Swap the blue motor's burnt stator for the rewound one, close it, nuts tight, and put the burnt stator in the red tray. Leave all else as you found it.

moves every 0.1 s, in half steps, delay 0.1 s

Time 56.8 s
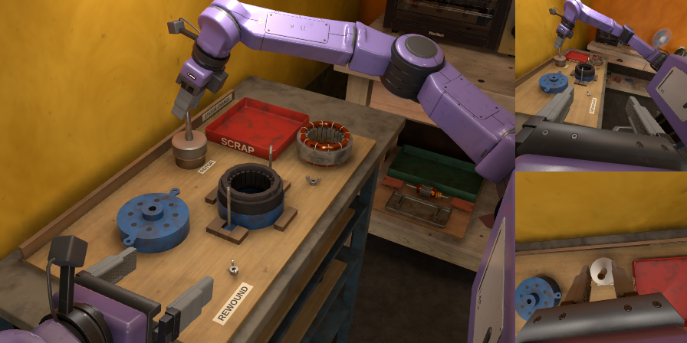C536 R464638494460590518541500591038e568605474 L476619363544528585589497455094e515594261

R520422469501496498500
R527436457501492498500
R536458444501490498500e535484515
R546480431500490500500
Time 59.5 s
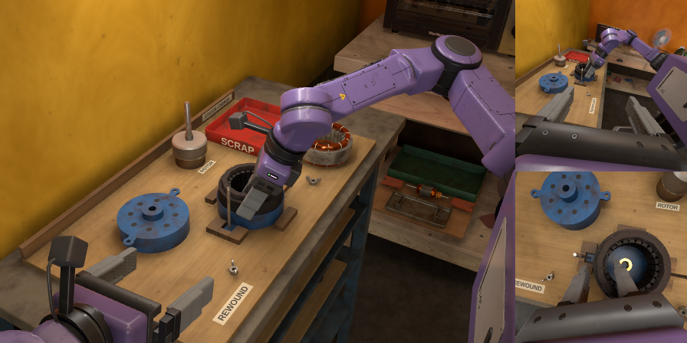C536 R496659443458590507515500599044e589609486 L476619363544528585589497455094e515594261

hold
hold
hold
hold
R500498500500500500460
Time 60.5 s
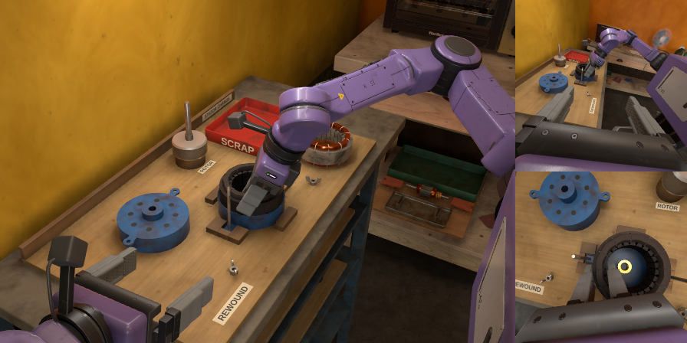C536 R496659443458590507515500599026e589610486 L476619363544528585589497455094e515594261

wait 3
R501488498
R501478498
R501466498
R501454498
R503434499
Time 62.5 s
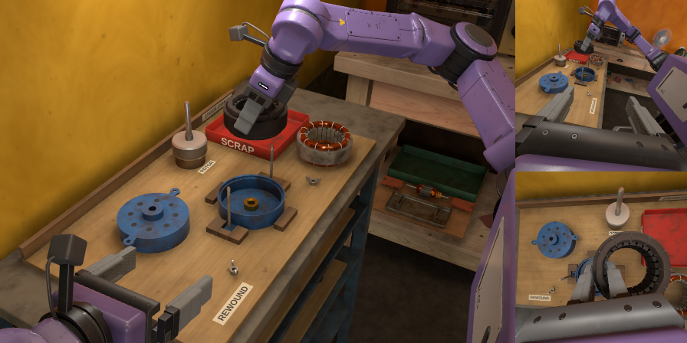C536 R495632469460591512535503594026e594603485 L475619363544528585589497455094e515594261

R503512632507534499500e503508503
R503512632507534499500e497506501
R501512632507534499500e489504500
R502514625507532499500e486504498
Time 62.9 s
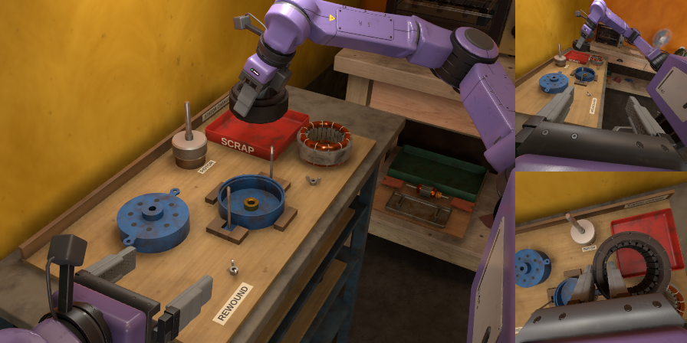C536 R494636492464591520553502585026e596606486 L475619363544528585589497455094e515594261

R501518616507530499500e481506498
R502530590505524498500e483510499
R503538563505516498500e487512501
R504538530e495512502
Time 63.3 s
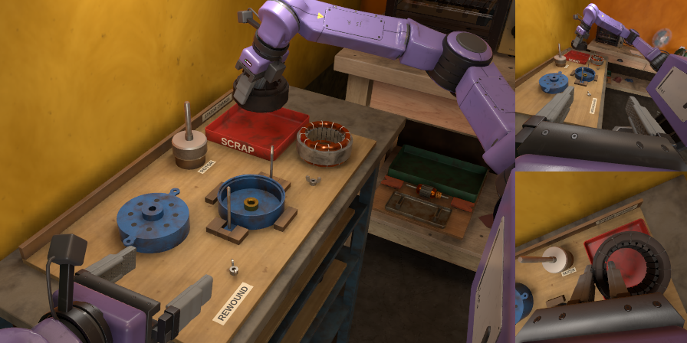C536 R494641513468591526567502574026e594608487 L476619363544528585589497455094e515594261

R504528511506504496500e497510501
R503512499e496506500
Re496498498
R502490495505500498500
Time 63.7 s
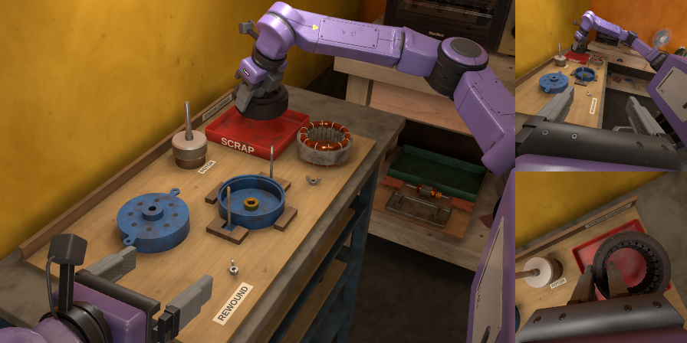C536 R494649518469591528570502571026e593611487 L476619363544528585589497455094e515594261

R504486495508500497500
R504486495
hold
R503486493506500496500
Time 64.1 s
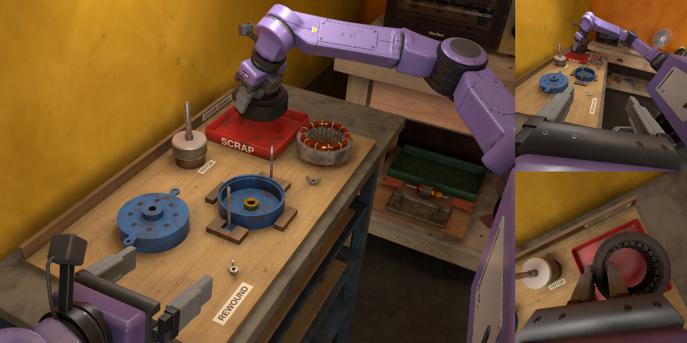C536 R494650518469591529570501571026e593611487 L476619363544528585589497455094e515594261

hold
R504486495506500496500
hold
R504496495
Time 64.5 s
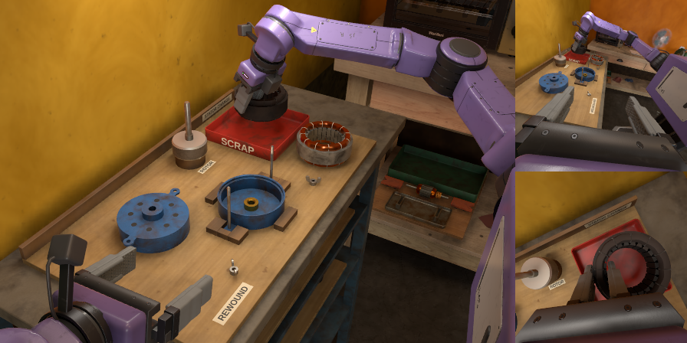C536 R494650518470591529570500571026e593611487 L475619363544528585589497455094e515594261

R504512495
R503528497
R503536499
R503532499
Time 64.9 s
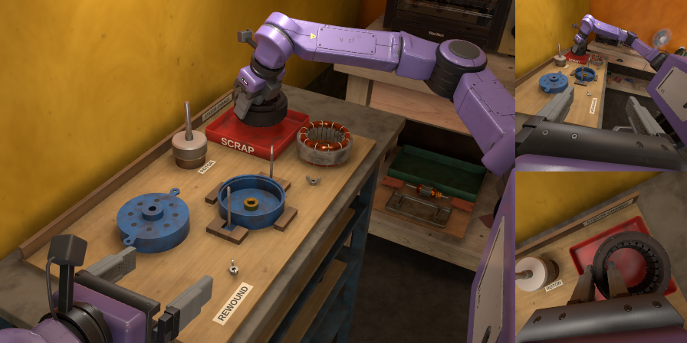C536 R494654518470591529570500571026e593612487 L476619363544528585589497455094e515594261

R504522495
R504512495
R505508493
R504504495
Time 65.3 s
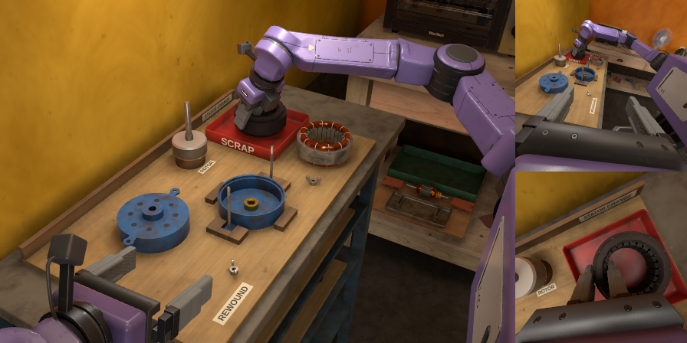C536 R494660518470591529570500571026e593614488 L475619363544528585589497455094e515594261

R504498495
hold
R504488495
hold
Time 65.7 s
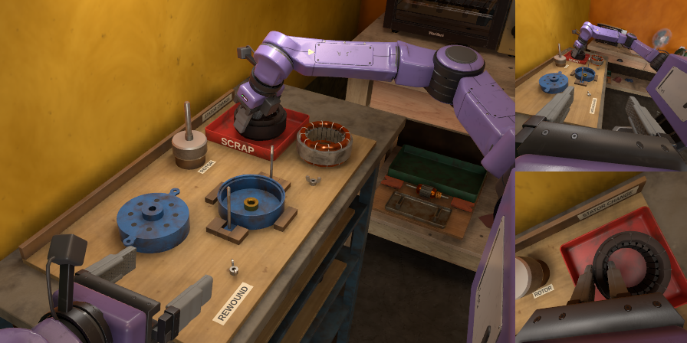C536 R494662518470591530570500571026e593615488 L476619363544528585589497455094e515594261

hold
R503496497500500500516
hold
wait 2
R499494502
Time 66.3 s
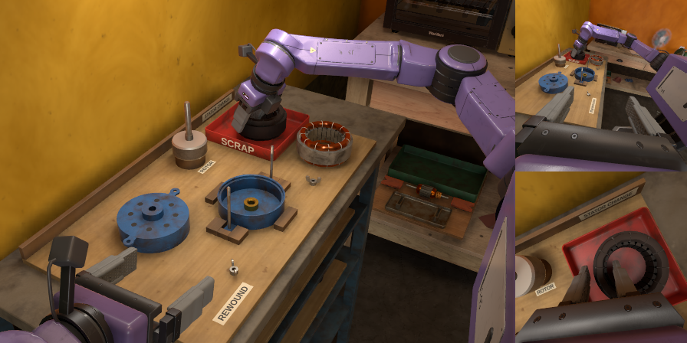C536 R494661517469590530570501571042e594615488 L476618362544528585589498455094e515594261

R499470502
R506440496
R516420489
R535426474
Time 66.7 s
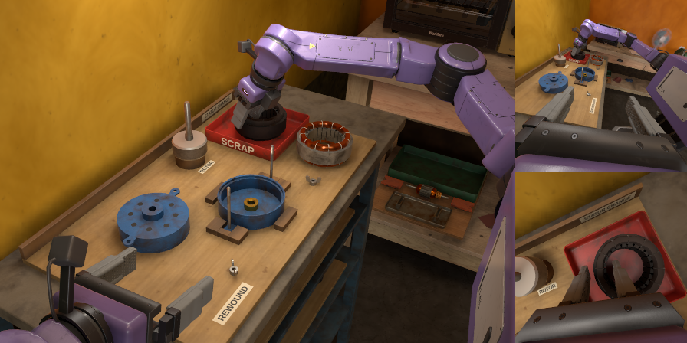C536 R494657518470591530570500571042e593613488 L476619363544528585589497455094e515594261

R562450458499500497500
R589476443499500497504
R602490433497500497500
R608496429
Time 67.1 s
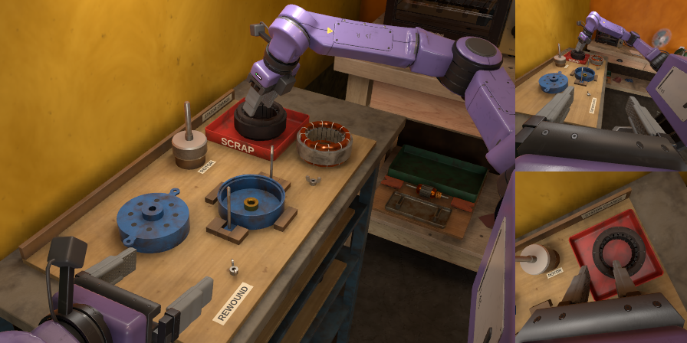C536 R503647512470591530570500571046e602611489 L476619363544528585589497455094e515594261

R608500429497502497500
R599504434497502497500
R583510445
R560516459497500497500
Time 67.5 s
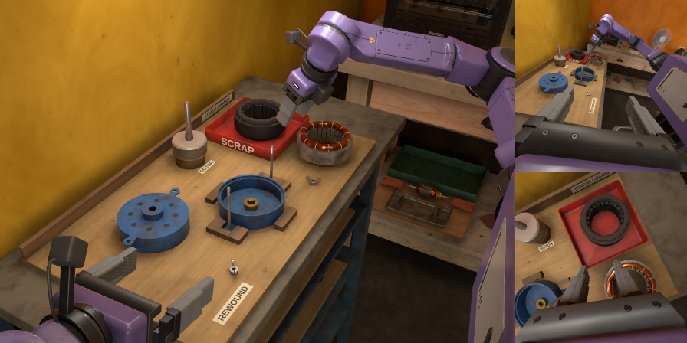C536 R520647500471591529570500571046e617617489 L476619363544528585589497455094e515594261

R537524475
R518524488
R507516494
hold
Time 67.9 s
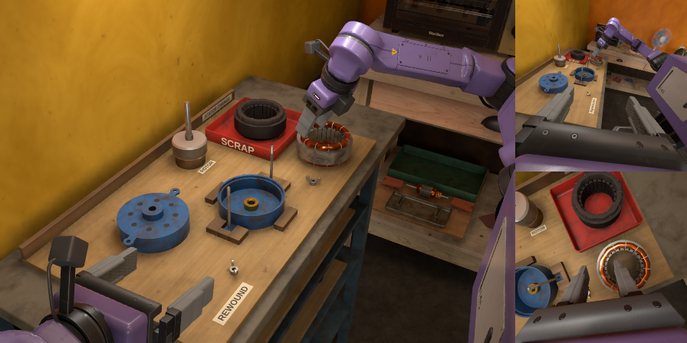C536 R528650495472592528570500571046e624622489 L476619363544528585589497455094e515594261

hold
hold
hold
R500522500
R501544498
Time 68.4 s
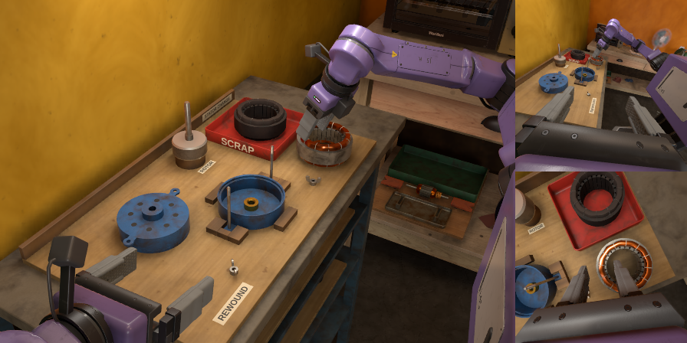C536 R528651494472592528570500571046e624622489 L476619363544528585589497455094e515594261

R501556498
R501552498
R501544498
R501536498
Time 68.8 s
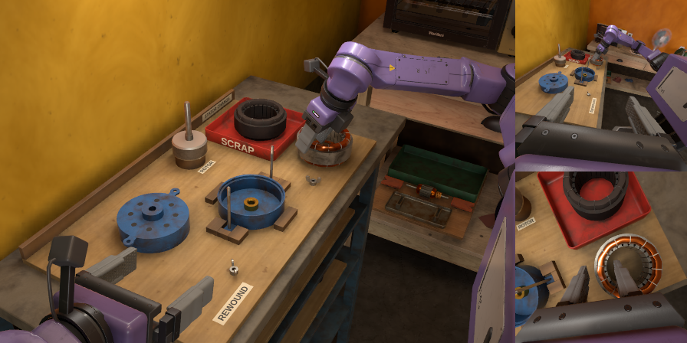C536 R528659494472592528570500571046e625624489 L476619363544528585589497455094e515594261

R501524498
hold
hold
R500500500500500500460
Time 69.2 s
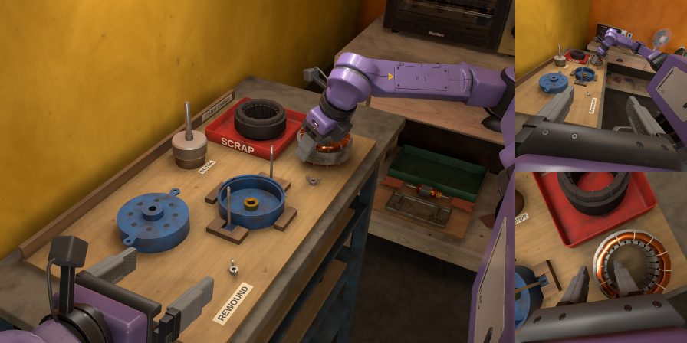C536 R528663494472592528570500571046e626625488 L476619363544528585589497455094e515594261

R500500500500500500460
R500500500500500500466
hold
hold
hold
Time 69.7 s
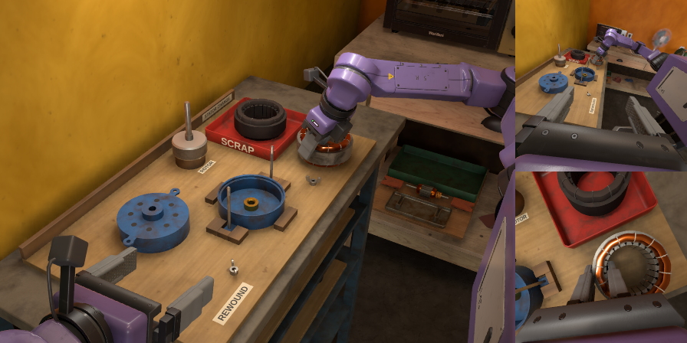C536 R528663494472592528570500571026e626625488 L476619363544528585589497455094e515594261

R500484500
R501466498
R496434494500498500500
R492404488503496499500
R486378472505492498500
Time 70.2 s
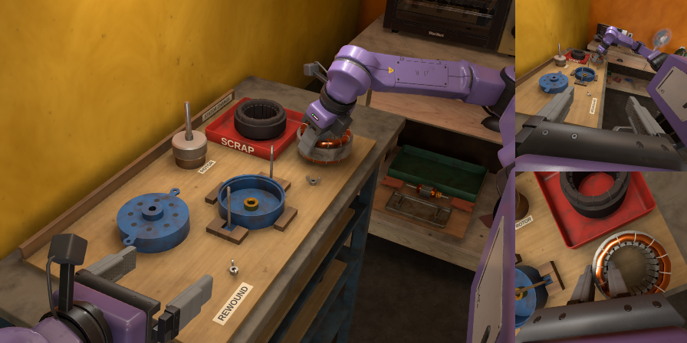C536 R528659494472593525570502571026e626625488 L476619364544528585589497455094e515594261

R479380458505486498500
R469394442506480501500
R458412431506476501500
R448428414506470501500
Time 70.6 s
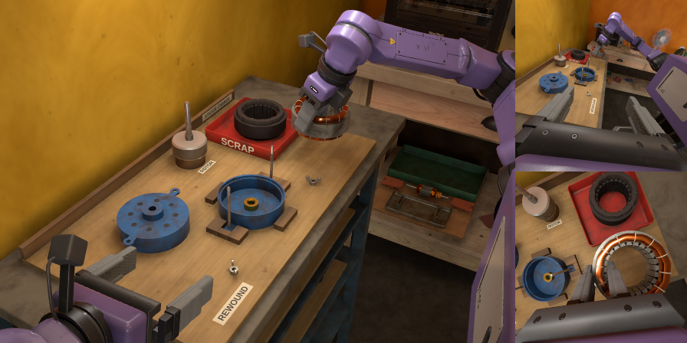C536 R524642487469592523564502577026e620618489 L476619363544528585589497455094e515594261

R441438402505466498500
R435448390505462498500
R433454385507460499500e417450485
R431458384506458501500e414456482
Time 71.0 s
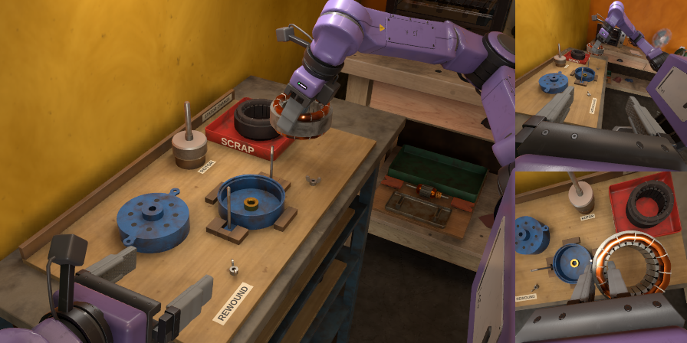C536 R513634472466593516548503588026e610609488 L476619363544528585589497455094e515594261

R430460382506458501500e412456477
R431462384506458501500e413456470
R437472389506462501500e416462467
R452508415506470501500e437486479
